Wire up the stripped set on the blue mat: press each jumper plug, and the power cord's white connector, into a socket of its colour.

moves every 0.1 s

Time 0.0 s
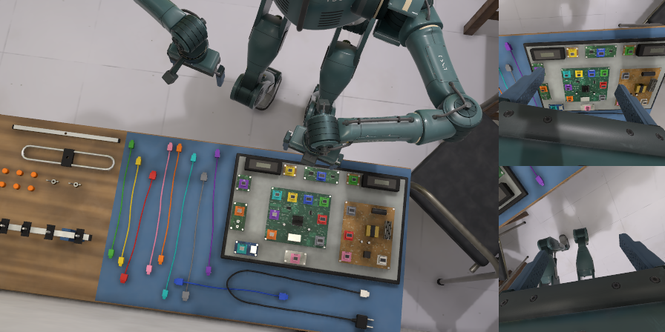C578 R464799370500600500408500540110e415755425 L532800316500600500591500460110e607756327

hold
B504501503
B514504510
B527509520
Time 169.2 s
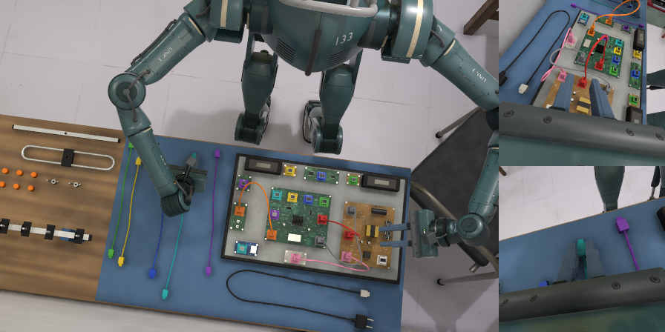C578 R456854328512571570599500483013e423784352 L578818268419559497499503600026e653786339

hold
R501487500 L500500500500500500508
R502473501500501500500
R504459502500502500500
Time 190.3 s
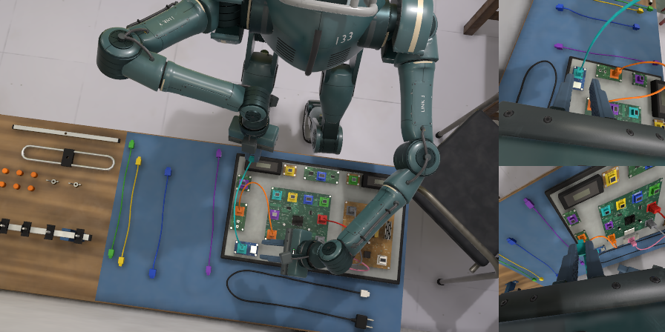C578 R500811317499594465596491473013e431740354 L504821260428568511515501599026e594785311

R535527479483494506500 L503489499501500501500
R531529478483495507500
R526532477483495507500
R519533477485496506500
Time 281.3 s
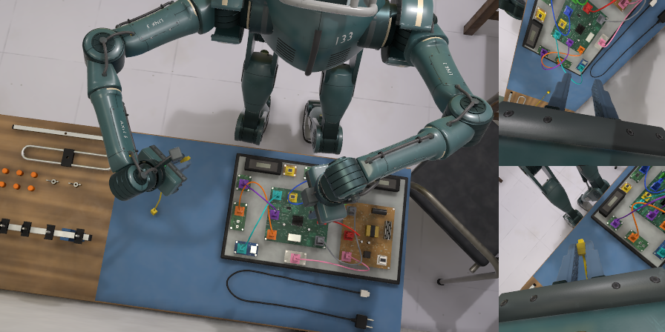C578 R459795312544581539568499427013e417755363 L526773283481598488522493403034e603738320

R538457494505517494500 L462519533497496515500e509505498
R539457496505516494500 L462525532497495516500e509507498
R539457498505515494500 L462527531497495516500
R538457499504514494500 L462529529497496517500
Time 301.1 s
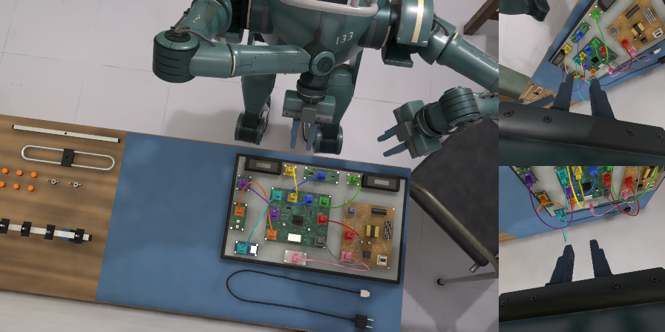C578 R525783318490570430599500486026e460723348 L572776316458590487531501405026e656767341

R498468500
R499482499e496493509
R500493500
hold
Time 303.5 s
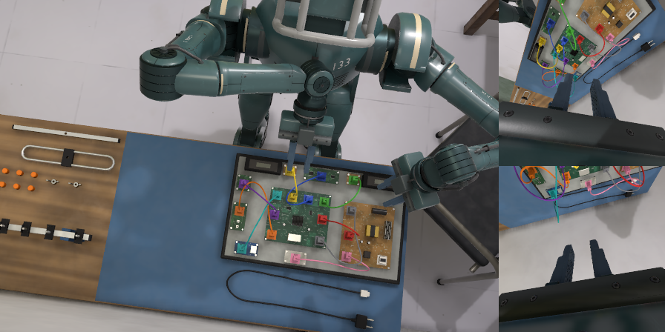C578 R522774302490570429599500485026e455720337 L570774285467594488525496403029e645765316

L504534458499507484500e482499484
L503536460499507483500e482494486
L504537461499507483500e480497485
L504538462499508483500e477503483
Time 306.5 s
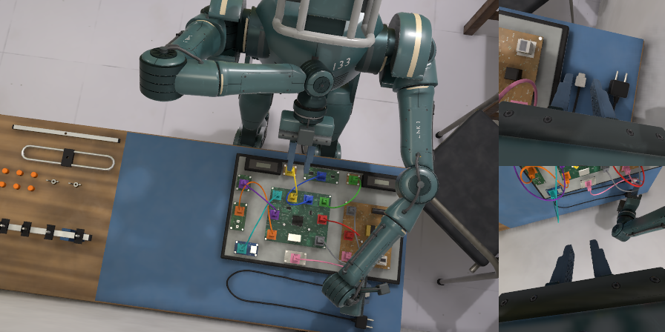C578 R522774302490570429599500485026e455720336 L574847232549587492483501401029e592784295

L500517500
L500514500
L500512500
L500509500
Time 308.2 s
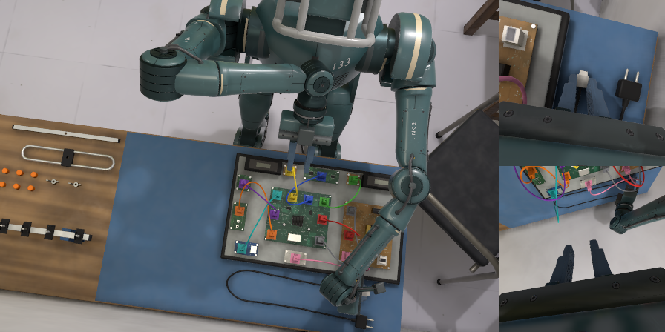C578 R522774302490570429599500485026e455720336 L574853232549587493484500401016e590788295

L500474500494491501500
L500474500492487501500
L500476500490486502500
L500477500487486504500
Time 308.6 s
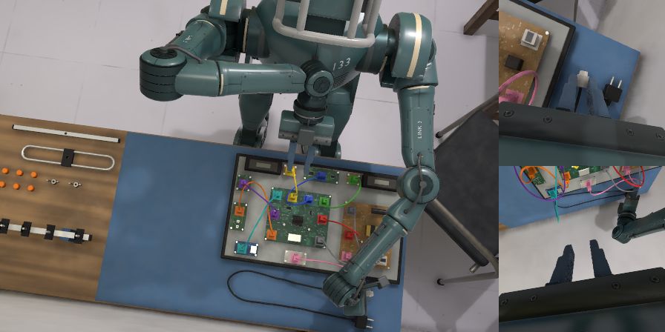C578 R522774302490570429599500485026e455720336 L574842232549587491501489401016e594783295

L501479500486487506500e523486500
L501480500486489507500
L500482500486490508500
L500483501486489510500
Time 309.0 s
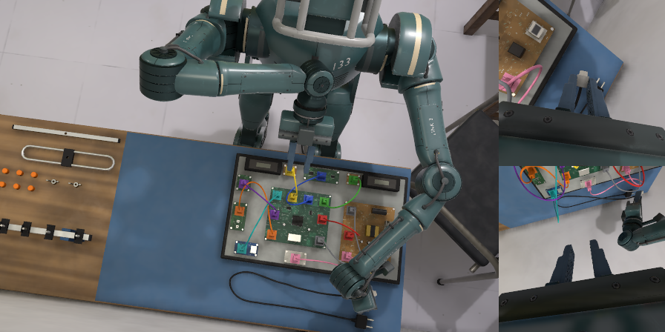C578 R522774302490570429599500485026e455720336 L574835232544588482517473405016e604778295

L501483501487489511500
L502484502487489511500
L502485503488489512500
L503485505489489512500
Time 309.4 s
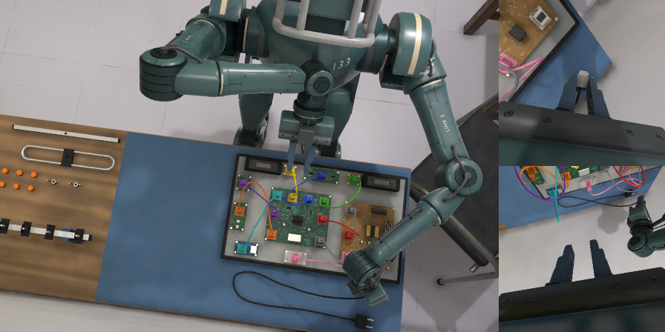C578 R522774302490570429599500485026e455720336 L574827233532590470539459418016e615776298

L505487507490489512500
L507490510490489513500
L509493512490488513500
L509495514490488513500
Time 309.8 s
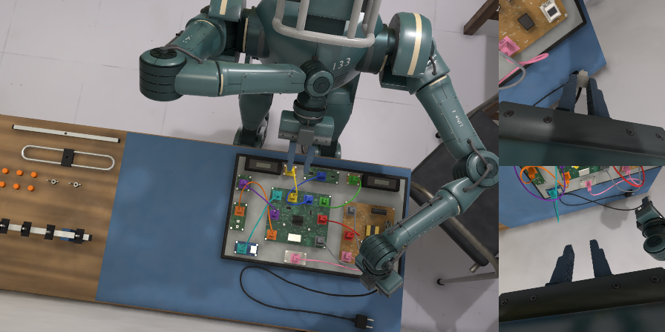C578 R522774302490570429599500485026e455720336 L577823236522590462557457430016e627777303

L508498514489489512500
L509499514488489512500
L509501513488490512500e527504519
L508502513488491512500
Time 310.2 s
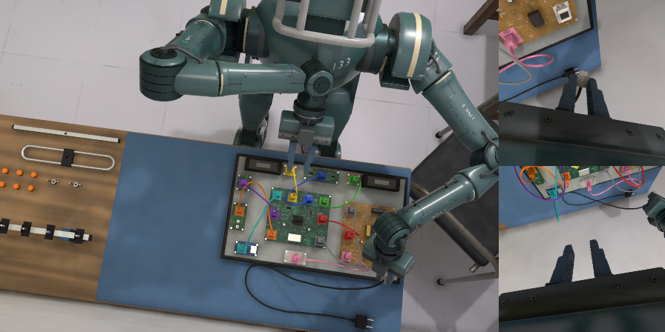C578 R522774302490570429599500485026e455720336 L580822242513586451575458448016e638779310

L507504513487491512500
L506506513487492513500
L506507512486493513500
L506508511486494514500
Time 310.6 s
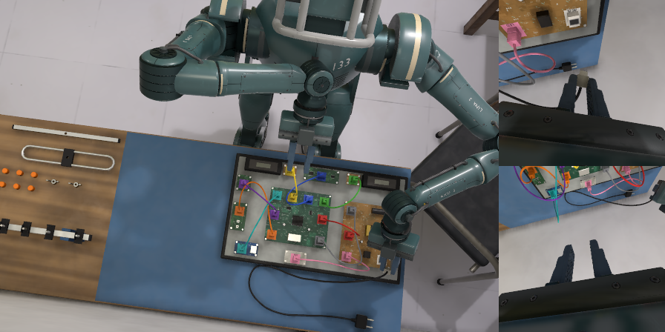C578 R522774302490570429599500485026e455721337 L584824248504576435588466467016e648783319

L506509511487495514500
L506510510487495514500
L505512510488495515500
L504514509488496516500
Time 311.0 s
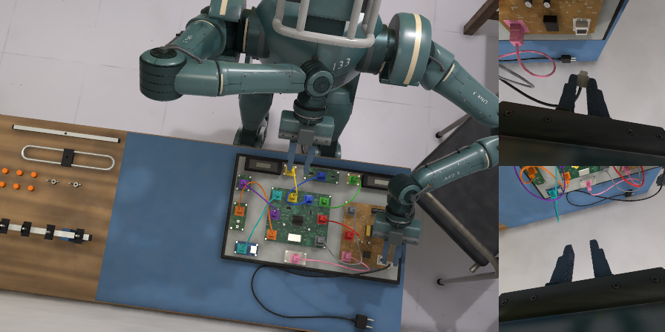C578 R522774302490570429599500485026e455721337 L586828252495562422596481479016e655786329

L503516507490497515500
L502517505492498514500
L501517502494498511500
L501516501496499508500
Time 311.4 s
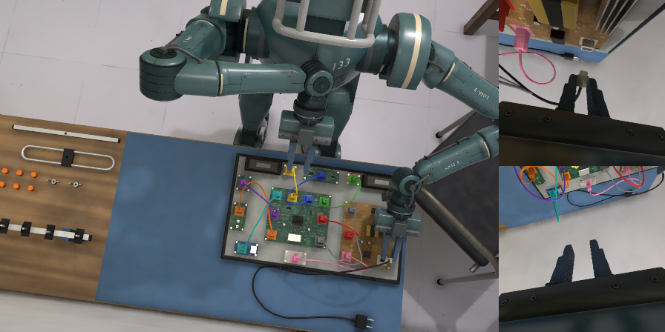C578 R522774302490570429599500485026e455721337 L587835255487551415599498484016e659790336

L500510500
hold
hold
hold
L500505500
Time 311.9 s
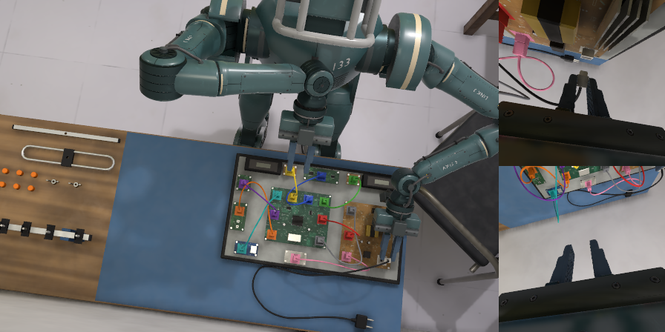C578 R522774302490570429599500485026e455721337 L587837255486549414599501484016e659791337

L500509501501500500500
L500511501
L500509500
L500507500
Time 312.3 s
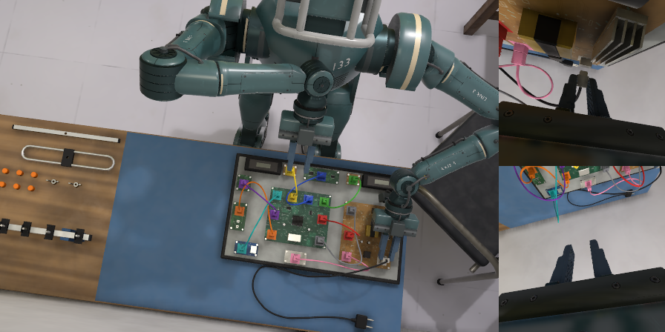C578 R522774302490570429599500485026e455721337 L587841255486550415599501484016e658792336

L501506500
L501505500
L500505500
L500507500
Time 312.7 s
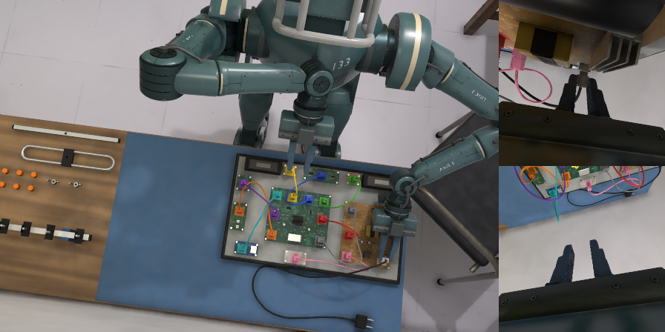C578 R522774302490570429599500485026e455720337 L587843255486549414599501484016e658793336

L500508500
L500510500
L500512500
L501513500
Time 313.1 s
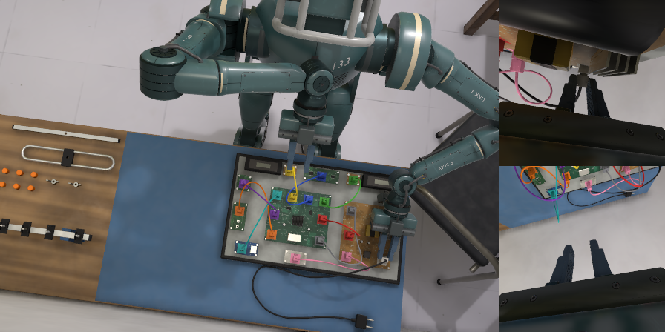C578 R522774302490569429599500485026e455720337 L587844255486548413599501484016e658794337

L501514500e498500497
hold
L501512500503500500500
hold
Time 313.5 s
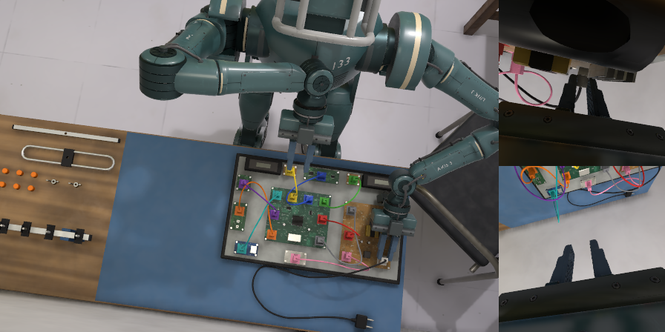C578 R522774302490569429599500485026e455720336 L587844255485547413599501484016e658793336

hold
L500505500502500500500
L500500501500500500500
L500499501
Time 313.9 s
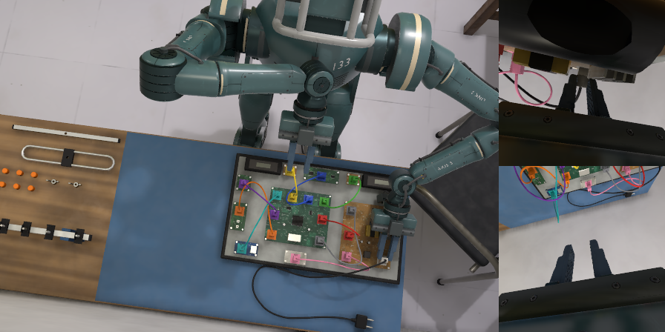C578 R522774302490570429599500485026e455720336 L587844255485547413599502484016e658793336

hold
hold
hold
L500499501500500500510
hold
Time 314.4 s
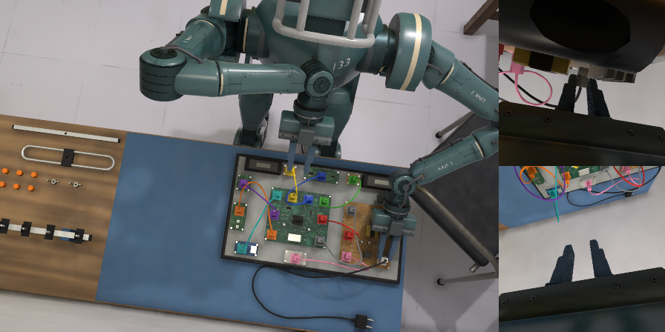C578 R522774302490570429599500485026e455720336 L587844255485547413599502484021e658793337

hold
hold
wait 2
L500498501
L501492505
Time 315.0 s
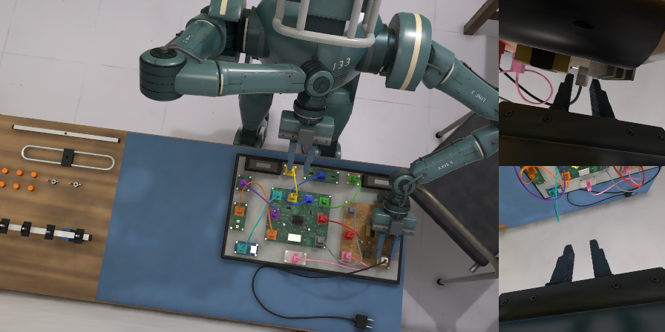C578 R522774302490570429599500485026e455720336 L587844255485547413599502484026e658793337

L502483511
L504474516
L507468517501500500500
L515465509504500500500
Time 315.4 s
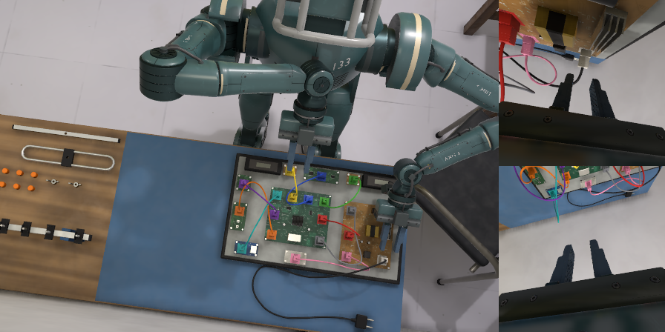C578 R522774302490570429599500485026e455720336 L588834261485548413599502484026e662788341

L522466499505500499500
L524471486501500500500
L522477478497500501500
L519481479496500501500
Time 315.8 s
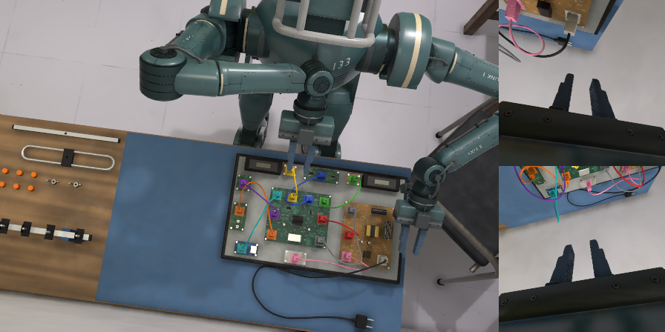C578 R522774302490570429599500485026e455720336 L596823258485550415599502484026e665780348

L515481486
L509488493
hold
hold
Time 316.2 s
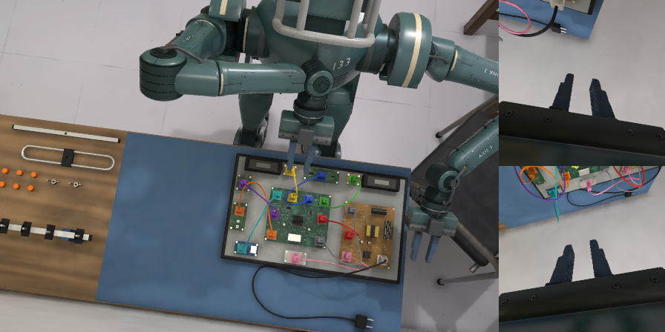C578 R522774302490570429599500485026e455720336 L602817253485548413599502484026e666778350

hold
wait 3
L499501501
hold
hold
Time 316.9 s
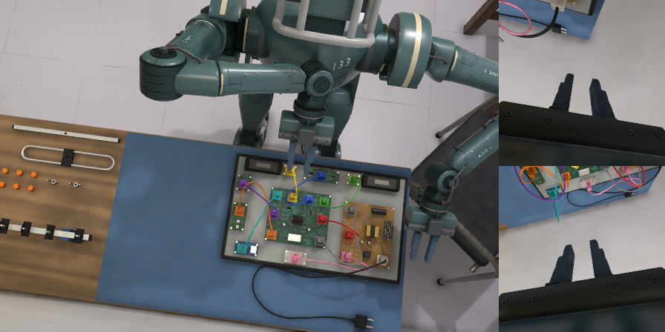C578 R522774302490570429599500485026e455720336 L601817253485548413599502484026e666778350

hold
hold
hold
hold
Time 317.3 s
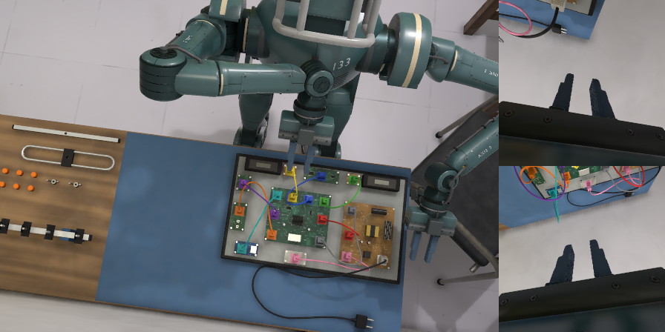C578 R522774302490570429599500485026e455720336 L601817253485548413599502484026e666778350

hold
hold
hold
hold
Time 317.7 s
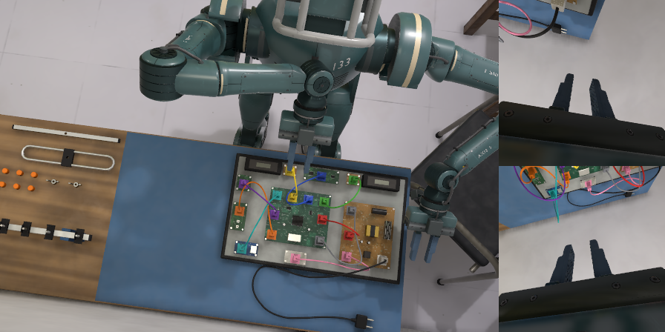C578 R522774302490570429599500485026e455720336 L601817253485548413599502484026e666778350

done
